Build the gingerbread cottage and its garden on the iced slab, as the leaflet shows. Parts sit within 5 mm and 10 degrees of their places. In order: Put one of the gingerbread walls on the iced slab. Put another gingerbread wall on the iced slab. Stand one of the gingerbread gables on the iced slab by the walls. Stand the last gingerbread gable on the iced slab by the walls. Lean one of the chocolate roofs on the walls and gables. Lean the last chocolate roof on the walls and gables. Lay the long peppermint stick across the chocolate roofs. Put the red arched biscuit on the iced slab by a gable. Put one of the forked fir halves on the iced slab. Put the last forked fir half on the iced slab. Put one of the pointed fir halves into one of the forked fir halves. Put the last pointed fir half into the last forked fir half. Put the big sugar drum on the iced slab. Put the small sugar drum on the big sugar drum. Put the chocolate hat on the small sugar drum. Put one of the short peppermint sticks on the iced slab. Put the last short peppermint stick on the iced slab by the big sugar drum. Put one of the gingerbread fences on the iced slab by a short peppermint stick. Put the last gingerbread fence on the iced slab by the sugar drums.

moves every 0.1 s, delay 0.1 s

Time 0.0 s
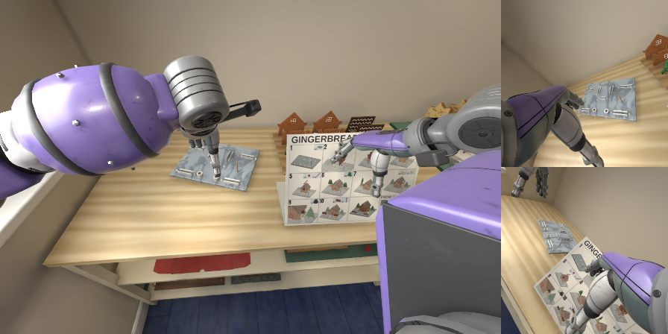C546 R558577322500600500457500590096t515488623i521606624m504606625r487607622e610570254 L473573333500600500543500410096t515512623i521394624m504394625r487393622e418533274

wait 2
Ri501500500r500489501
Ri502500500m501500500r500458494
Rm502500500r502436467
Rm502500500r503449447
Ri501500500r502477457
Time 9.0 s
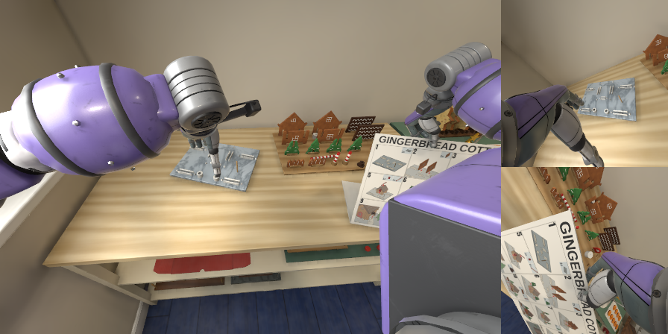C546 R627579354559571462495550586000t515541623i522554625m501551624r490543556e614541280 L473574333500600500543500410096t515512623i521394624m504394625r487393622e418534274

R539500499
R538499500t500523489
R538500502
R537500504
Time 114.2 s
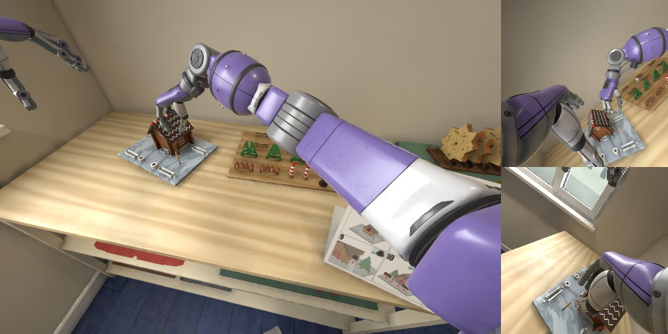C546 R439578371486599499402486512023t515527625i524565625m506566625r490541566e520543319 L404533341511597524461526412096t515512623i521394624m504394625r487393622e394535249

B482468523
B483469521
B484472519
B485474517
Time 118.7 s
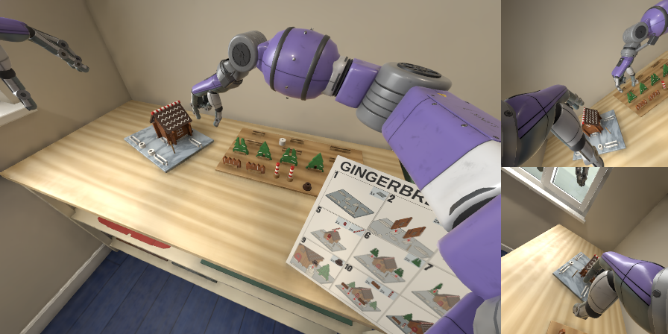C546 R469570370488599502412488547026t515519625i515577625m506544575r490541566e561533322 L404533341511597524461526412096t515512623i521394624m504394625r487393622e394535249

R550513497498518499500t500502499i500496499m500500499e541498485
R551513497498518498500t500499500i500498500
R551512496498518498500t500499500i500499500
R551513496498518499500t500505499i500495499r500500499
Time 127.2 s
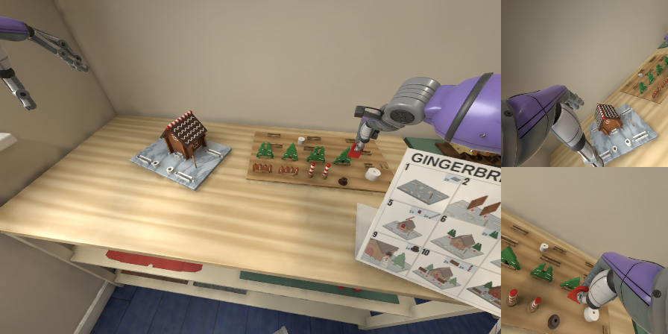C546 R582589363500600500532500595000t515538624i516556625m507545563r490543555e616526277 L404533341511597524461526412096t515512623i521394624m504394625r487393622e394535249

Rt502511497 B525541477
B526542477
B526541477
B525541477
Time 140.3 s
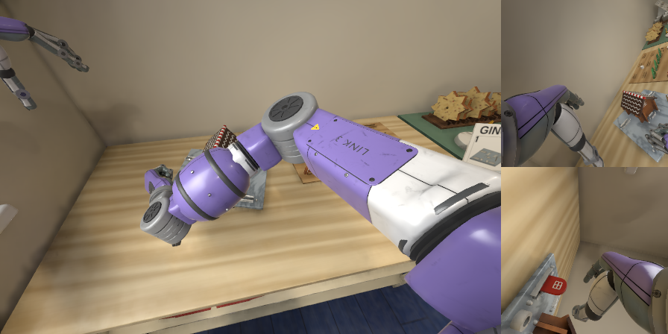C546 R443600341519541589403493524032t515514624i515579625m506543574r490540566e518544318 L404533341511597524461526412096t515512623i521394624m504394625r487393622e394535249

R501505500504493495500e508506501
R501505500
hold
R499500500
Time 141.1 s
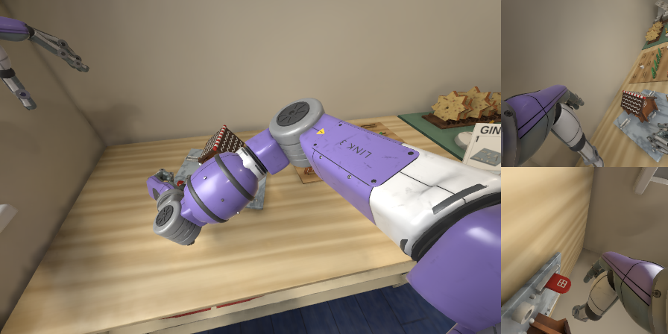C546 R443602341513534593401500513032t515514624i515579625m506543574r490540566e521546318 L404533341511597524461526412096t515512623i521394624m504394625r487393622e394535249

R499515501e504520496
R500522501
R500522501t500503500i500497500
R499519500t500504500
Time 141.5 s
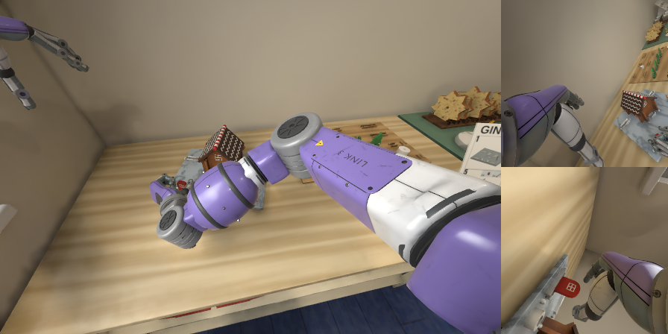C546 R443608341513534593401500514032t515514624i515579625m506543574r490540566e522552317 L404533341511597524461526412096t515512623i521394624m504394625r487393622e394535249

R499513500t501508499i501492499m500500497r500500498
R500507499t500501500i500499500m500501500r500500501
R501502500m500500501r500500501
Rr500500501
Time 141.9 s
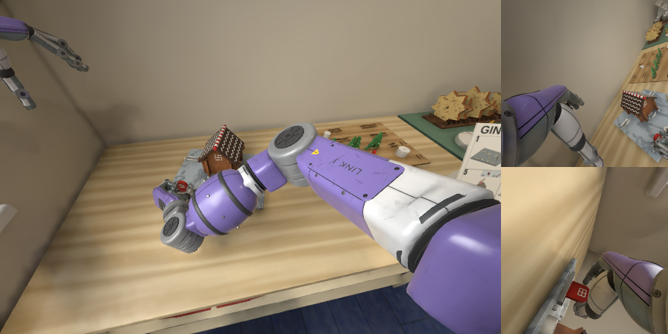C546 R443613341513534593401500513025t515519624i516574625m506544573r490540566e521556315 L404533341511597524461526412096t515512623i521394624m504394625r487393622e394535249

Rt500502500i500498500
Rt500505500i500495500
hold
R500500500t500504500i500495500
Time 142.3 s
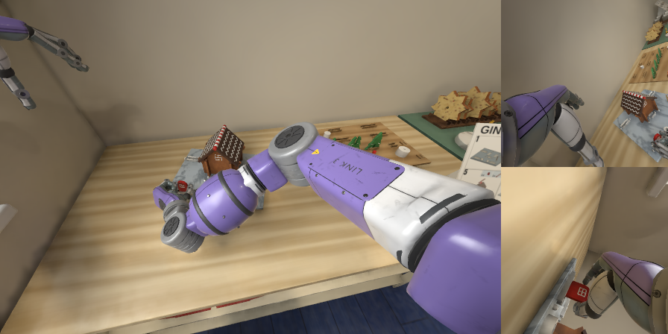C546 R443613341513534593401500513022t515520624i515573625m506543575r490540566e521556315 L404533341511597524461526412096t515512623i521394624m504394625r487393622e394535249

Rt500503500i500495500
Rt500503500i500495500
Rt500499500i500499499
Rt500504500i500495499m500500499r500500499
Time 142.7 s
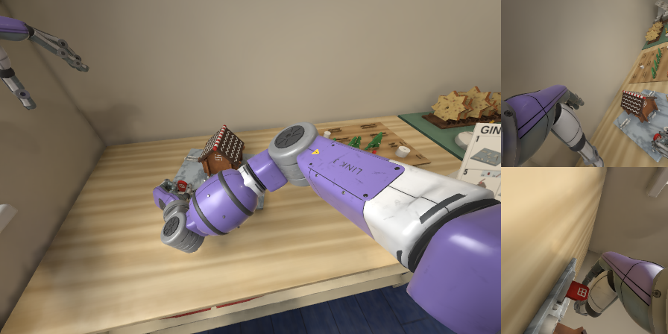C546 R443613341513534593401500513018t515523624i515569626m506543575r490540566e521556315 L404533341511597524461526412096t515512623i521394624m504394625r487393622e394535249

Rt501509499i501491498m500500497r500500497
Rt501512498i501490498
R500499500m500500497r500500497
R500491500t501512497i501489497m500500497r500500497
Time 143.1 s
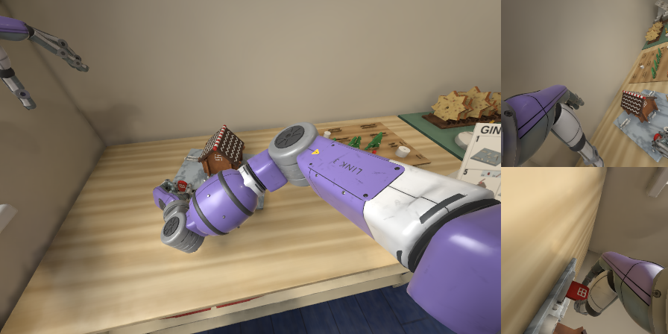C546 R443613341513534593401500513017t515524624i516568625m506543572r490540563e521556315 L404533341511597524461526412096t515512623i521394624m504394625r487393622e394535249

R503483501m500500497
R515482506m500500497r500500497
R529486510e527485511
R540491514m500500497r500501497e536485512
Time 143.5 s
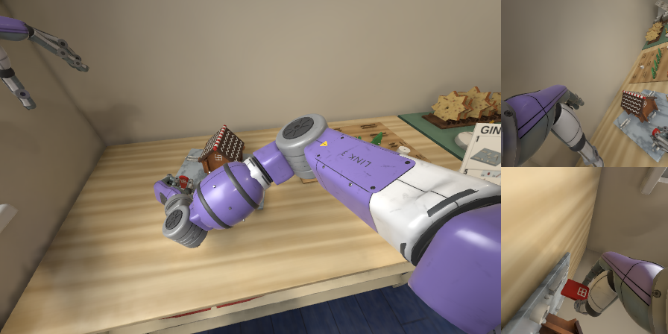C546 R445608342512534593401500513016t515524624i515568625m506543569r490540561e525553317 L404533341511597524461526412096t515512623i521394624m504394625r487393622e394535249

R544497515e540488509
R543503515m500500497r500501498e540492506
R539506515e535495502
R525509516t500512498m500501498r500501498
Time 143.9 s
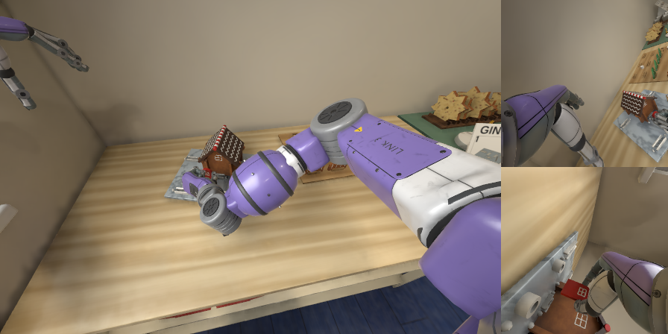C546 R465606349512534593401500513016t515524624i515568625m506543565r490541557e541548321 L404533341511597524461526412096t515512623i521394624m504394625r487393622e394535249

R512508518
R504505518
R503502516
R501500510
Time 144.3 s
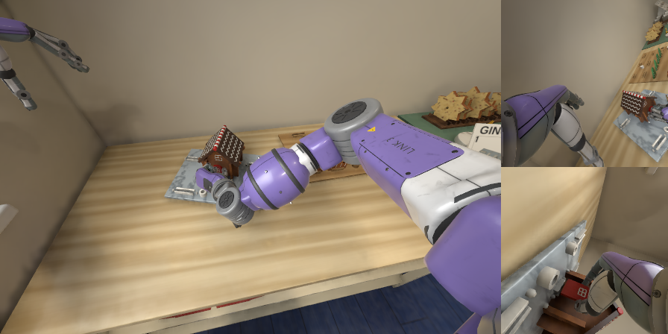C546 R470609356513534593401500513017t515524624i515568625m506544564r490542556e548548321 L404533341511597524461526412096t515512623i521394624m504394625r487393622e394535249

hold
hold
R500500500
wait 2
R500502500500501500500
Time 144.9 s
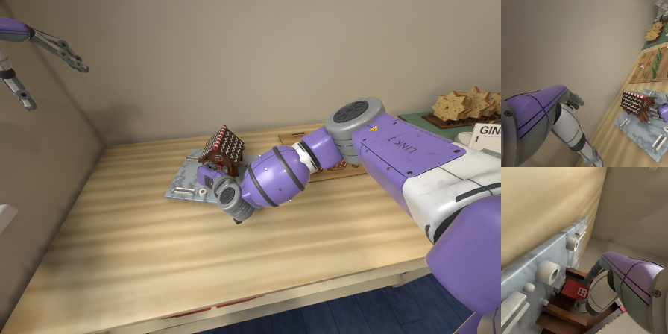C546 R470609358513534593401500513017t515524624i515568625m506544564r490542556e548548322 L404533341511597524461526412096t515512623i521394624m504394625r487393622e394535249

R500505500
R499507500
R500507500
R500507500
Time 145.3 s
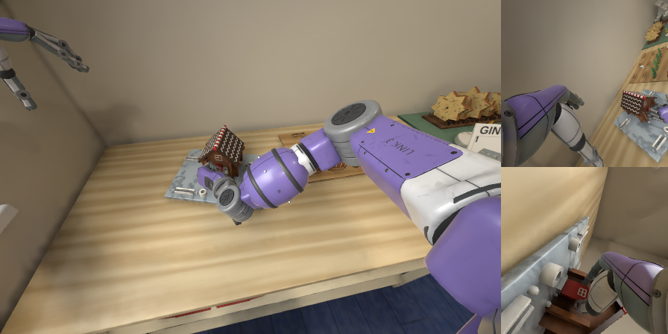C546 R470611358513534593401500514017t515524624i515568625m506544564r490542556e548549321 L404533341511597524461526412096t515512623i521394624m504394625r487393622e394535249

R500507500
R500505500
hold
hold
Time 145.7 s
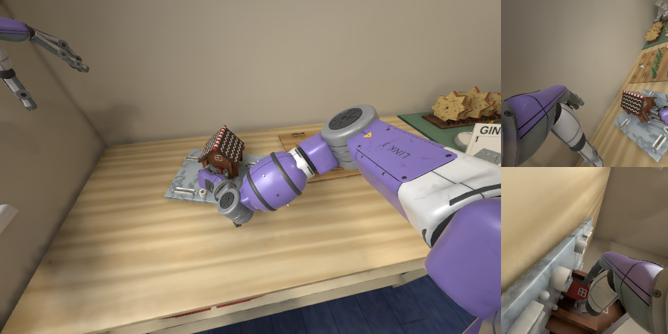C546 R470613358513534593401500514017t515524624i515568625m506544564r490542556e547551321 L404533341511597524461526412096t515512623i521394624m504394625r487393622e394535249

hold
hold
Rt501506499i501494499
Rt501500500i500499500
Rt500499500i500501500
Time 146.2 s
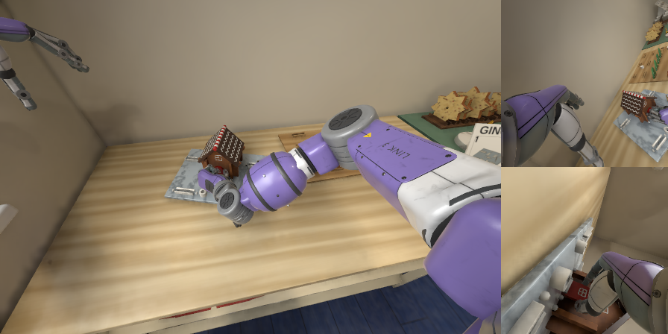C546 R470614358513534593401500514017t514524624i515568625m506544564r490542556e547551321 L404533341511597524461526412096t515512623i521394624m504394625r487393622e394535249

Rt500498500i500502500
Rt500498500i500502500
Rt500497500i500502500
Rt500497500i500504500m500499504r500499504
Rm500500506r500498506
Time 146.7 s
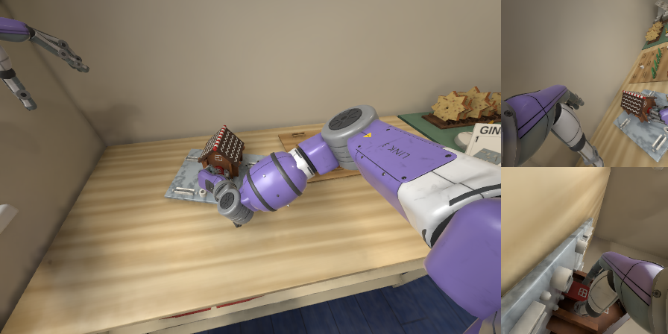C546 R470614358513534593401500514022t514520625i515571625m506544564r490542556e547551321 L404533341511597524461526412096t515512623i521394624m504394625r487393622e394535249

Rt501499500m500500506r500498506
Rm500500506r500499506
R499498496m500500505
R498496488r500500503e496498501
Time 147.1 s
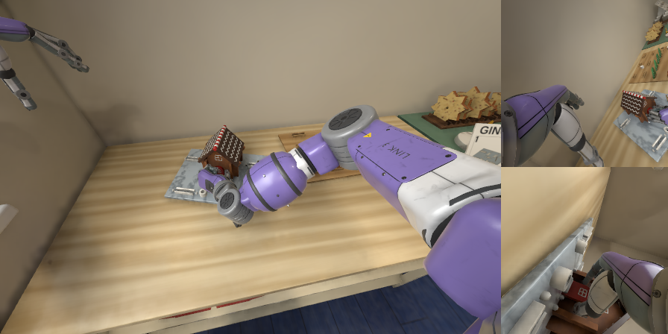C546 R470614358513534593401500514025t515519625i515574625m506544572r490540564e547551321 L404533341511597524461526412096t515512623i521394624m504394625r487393622e394535249

R498491483t500506500i500495500r500500502e496496502
R497484481e497495502
R498472485i500495500e501488503
R499459492e506478504
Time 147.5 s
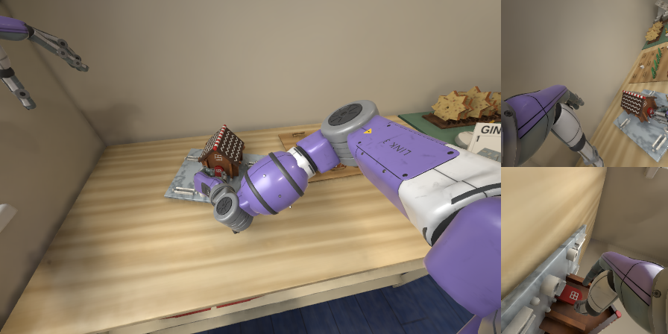C546 R469608350513534593401500514018t515524625i515570625m506544574r490540566e546549321 L404533340511597524461526412096t515512623i521394624m504394625r487393622e394535249

R501449500500501501500t500506499i501493499m500500499r500500498e511470505
R505446503498502502500t500501500i500498500m500500501r500501500e515469503
R511447506495504504500t500505499i500495499m500500499r500500499e522469501
R518453509492507507500t500499500i500501500m500500501r500500501e528472498
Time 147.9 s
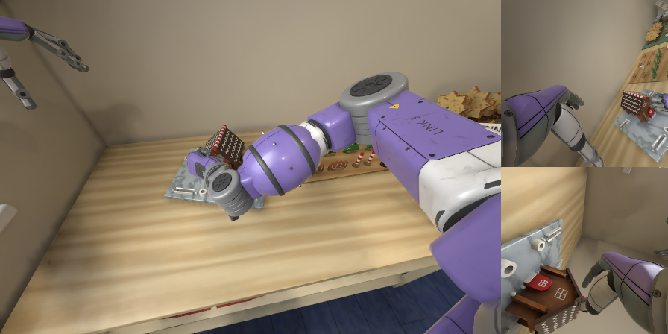C546 R471587350514536592401498516012t515527624i515566625m506544574r490540565e551538323 L404533341511597524461526412096t515512623i521394624m504394625r487393622e394535249

R524463512490509510500i500501500e533479495
R527474513489509511500e534487492
R528487513488509511500e533493491
R528493514488510512500e531497490
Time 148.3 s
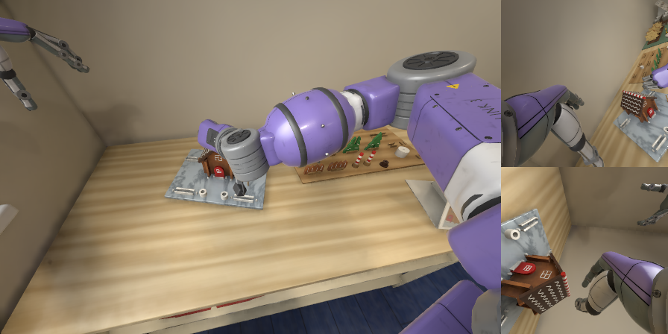C546 R481574355518552583405488529013t515527624i515567625m506544574r490540566e564529321 L404534341511597524461526412096t515512623i521394624m504394625r487393622e394535249

R529499515488510512500e529498489
R529501515488510512500e530501487
R530505515488510511500e527502487
R530507515488510511500
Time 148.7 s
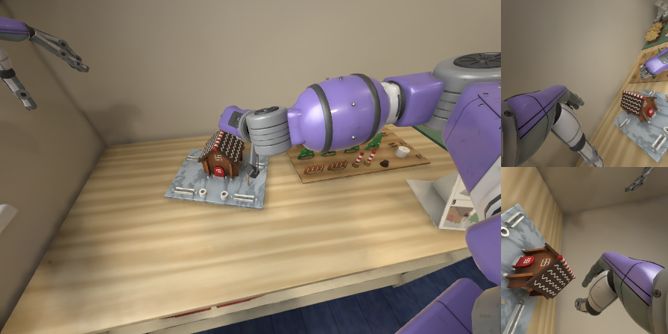C546 R493574361519569569413479545013t515527624i515567625m506544574r490540566e577528317 L404533341511597524461526412096t515512623i521394624m504394625r487393622e394535249

R529509514488509511500
R529507514488509512500
R529509514488509512500
R530509515488510511500
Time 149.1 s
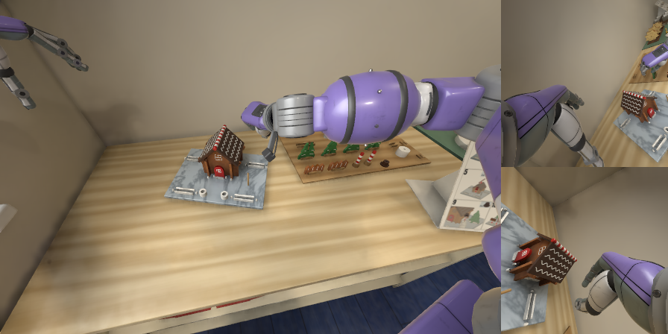C546 R504577365516582555423475559013t515527624i515567625m506544574r490540566e588529311 L404533341511597524461526412096t515512623i521394624m504394625r487393622e394535249

R530509515488510511500
R530509514489509511500
R530509514489509511500
R531510514488510512500e513498488
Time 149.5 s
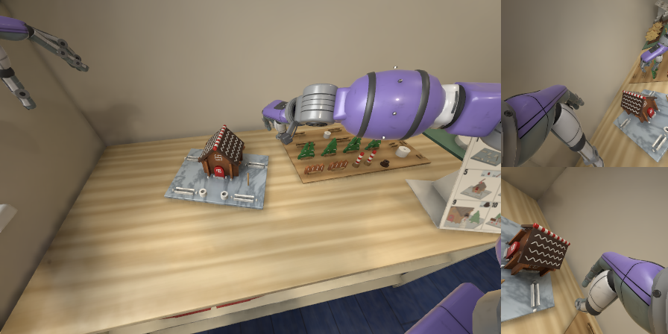C546 R516581371508592539436475573013t515527624i515567625m506544574r490540566e596530304 L404533341511597524461526412096t515512623i521394624m504394625r487393622e394535249

R529510514488510512500e509497491
R530509515488509512500
R531510514488509511500
R532510514488510511500
